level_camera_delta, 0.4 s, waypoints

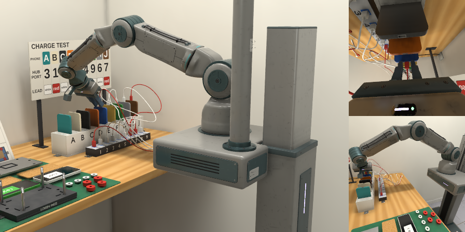R -318 330 1893, 39 73 57, -82 0 57, 21. Base. Camera 503, 0 20 98, 100 0 0

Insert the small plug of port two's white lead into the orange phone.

R496487490500500499500 B500500500
